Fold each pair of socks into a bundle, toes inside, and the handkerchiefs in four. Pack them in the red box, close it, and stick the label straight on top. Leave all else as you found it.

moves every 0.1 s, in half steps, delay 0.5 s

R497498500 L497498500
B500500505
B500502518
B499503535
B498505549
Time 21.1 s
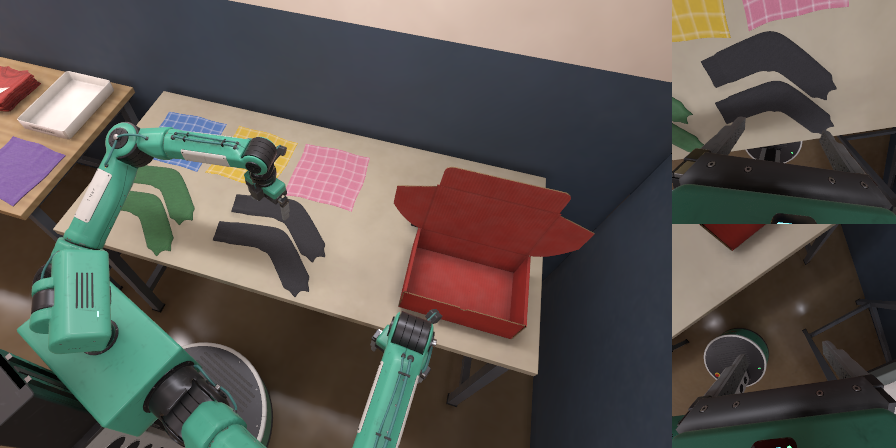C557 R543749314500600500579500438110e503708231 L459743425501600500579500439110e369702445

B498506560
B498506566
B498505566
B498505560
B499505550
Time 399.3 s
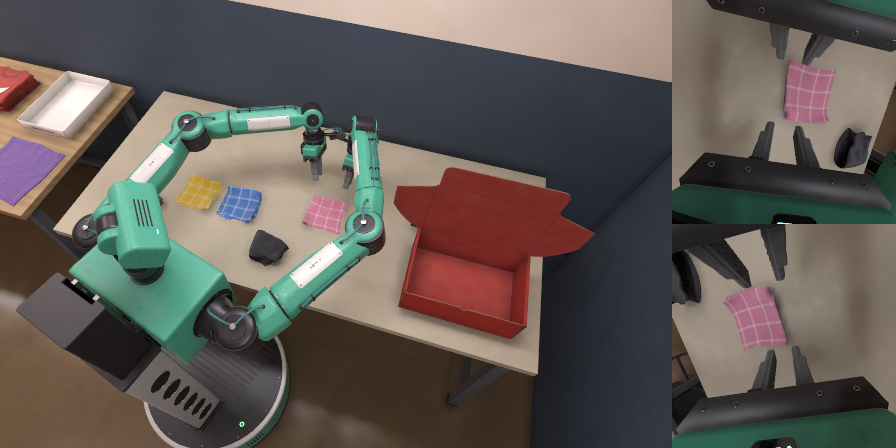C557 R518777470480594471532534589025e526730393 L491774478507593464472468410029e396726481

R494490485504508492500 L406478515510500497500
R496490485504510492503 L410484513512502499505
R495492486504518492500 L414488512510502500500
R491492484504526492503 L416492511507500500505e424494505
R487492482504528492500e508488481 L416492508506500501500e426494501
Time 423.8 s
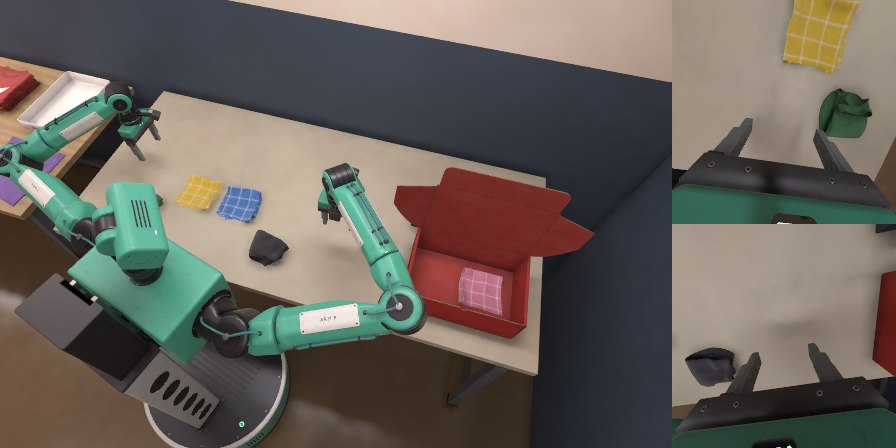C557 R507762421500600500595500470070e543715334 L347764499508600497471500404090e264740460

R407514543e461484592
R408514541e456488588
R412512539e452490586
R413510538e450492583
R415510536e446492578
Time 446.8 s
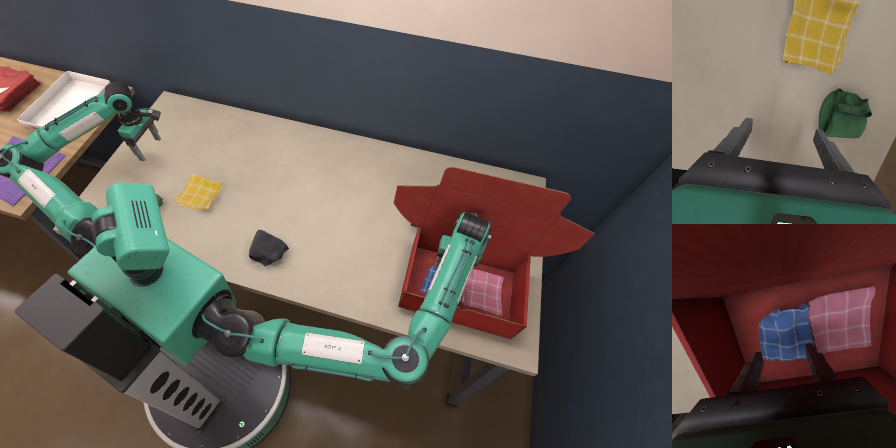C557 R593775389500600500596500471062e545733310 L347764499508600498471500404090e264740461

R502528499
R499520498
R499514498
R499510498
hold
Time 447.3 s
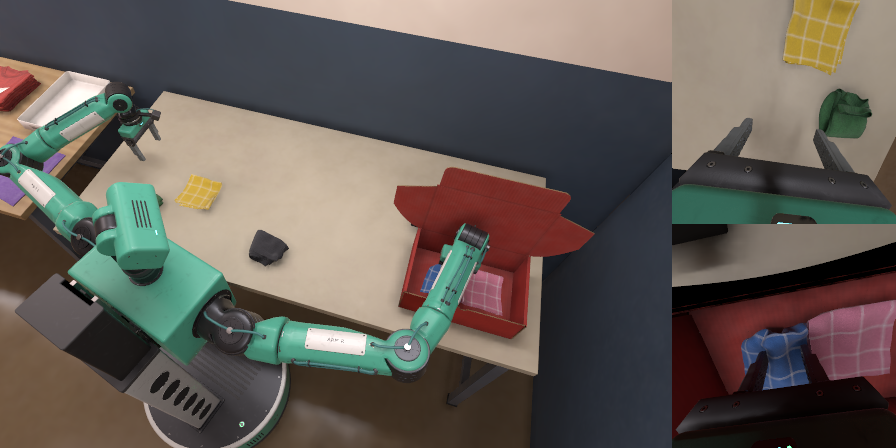C557 R598792392500600500596500471048e546736314 L347764499508600498471500404090e264740460

hold
R499510498
R499512498500500500495
R497512500
R496512498500500500494
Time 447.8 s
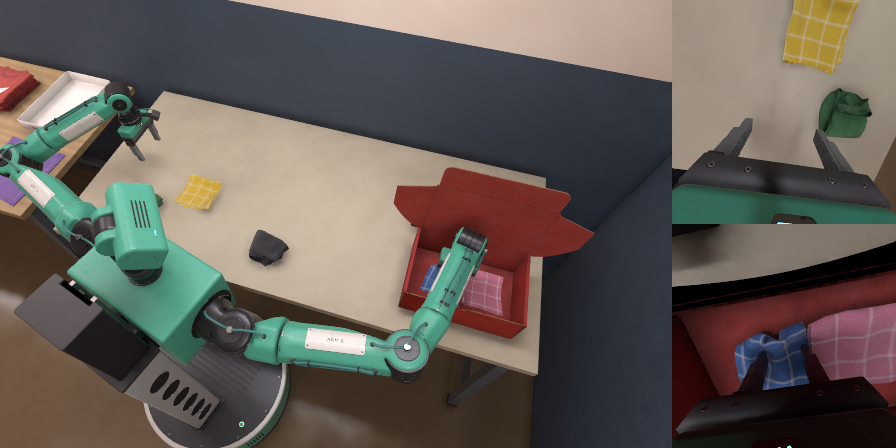C557 R598795392500600500596500471048e547737315 L347764499509600498471500404090e264740460

R494512499
R493512498500500503495
R492512499
R492512499498500501494
R490512500
R492512499501500502494
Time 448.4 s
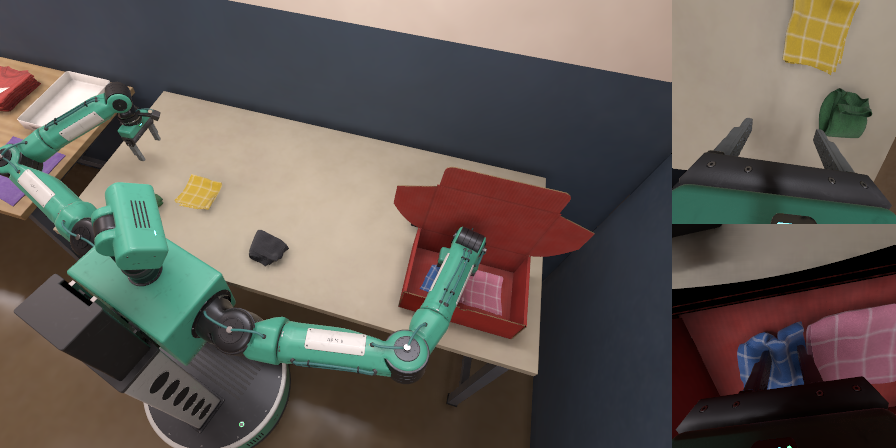C557 R598796392501600500596499471038e546737314 L347764499509600497471500404090e264740461

R492512499
R492512499500500503494
R490512500
R490514500498500501494
R490514500
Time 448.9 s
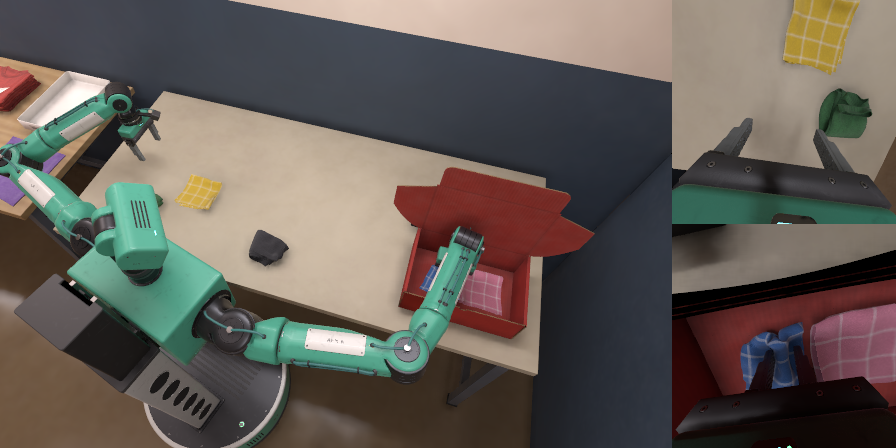C557 R596795393501600500596499471023e546737314 L347764499509600497471500404090e264740461

R490514500500500503495
R490514500
R490514500500500503494
R490514500501500502494
R494514499
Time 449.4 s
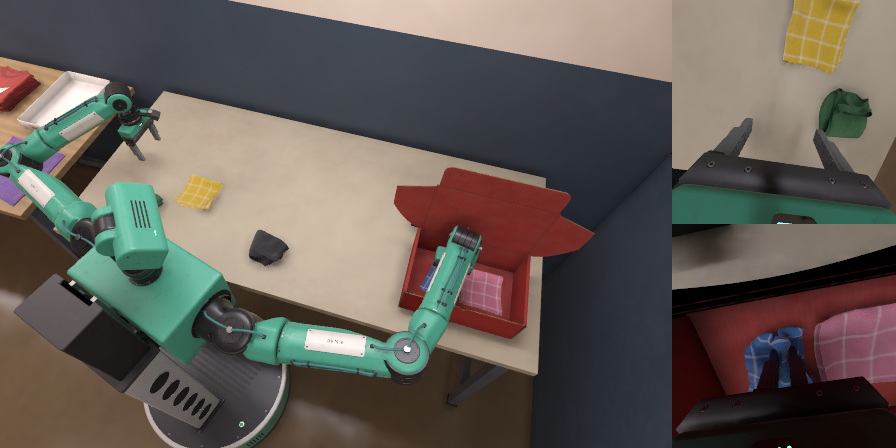C557 R595795393501600500596499471014e546737314 L347764499509600498471500404090e264740461

hold
R494514499500500503500
R494514499500500503490
hold
hold
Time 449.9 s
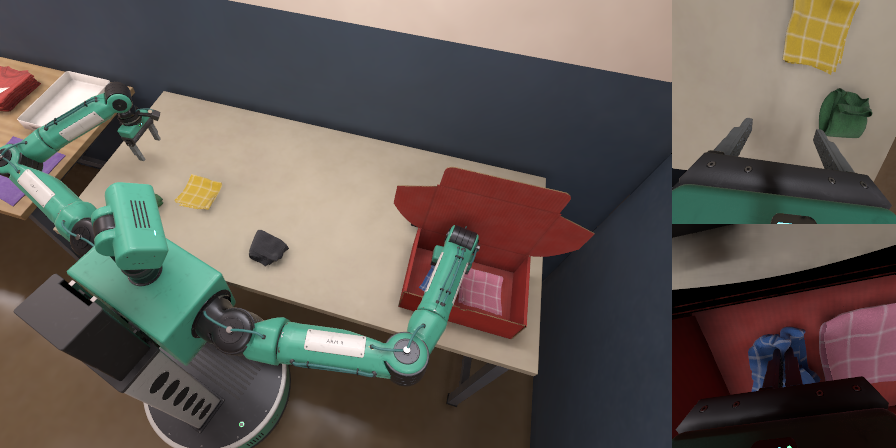C557 R594795394501600500596499471005e546737313 L347764499509600497471500404090e264740461

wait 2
R496508498
R496500498
R498494497
R498486497
R496478498
R497476500
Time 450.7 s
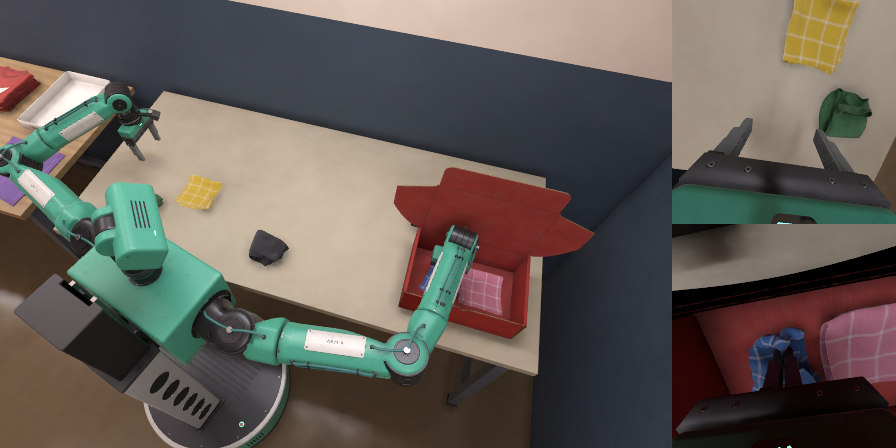C557 R593795394501600500596499471004e546737313 L347764499509600498471500404090e264740461

R497476500
R496476501
R493474500
R493472500
hold
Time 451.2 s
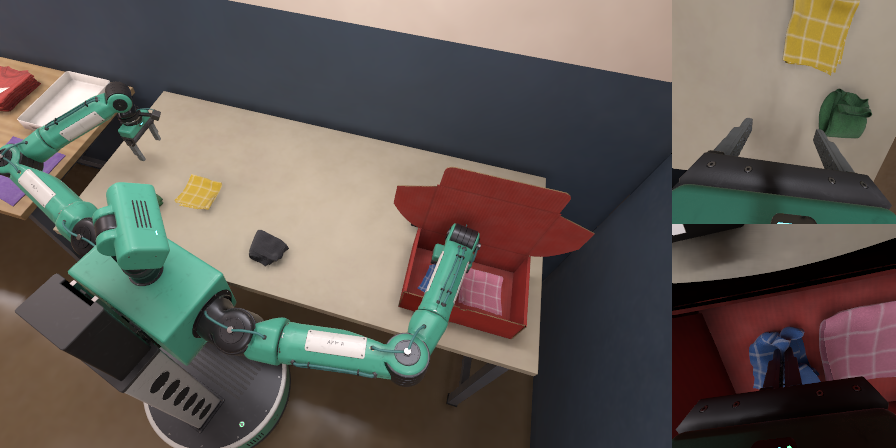C557 R593792394500600500596500471004e546737313 L347764499508600498471500404090e264740460

R497492500
hold
R499498498
R499496498
R494482499
